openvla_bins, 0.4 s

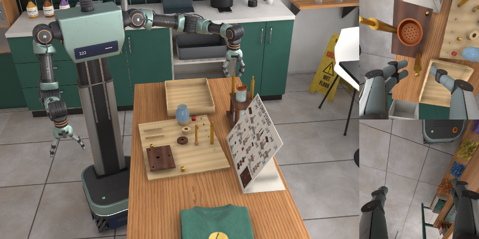R -534 147 1839, 4 83 55, 91 -25 32, 126, tips 0 -75 146, 12 74 147, -12 74 147. L 289 -246 2077, 4 83 55, -97 16 -17, 45, tips 0 31 145, 12 -31 146, -12 -30 146. Base. Camera 1230, -4 -83 -55

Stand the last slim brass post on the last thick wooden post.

128 128 128 128 128 128 255 128 128 128 128 128 128 128 128 128 125 106 106 127 128 127 98 128 128 128 128 128 128 128 128 128 128 128 128
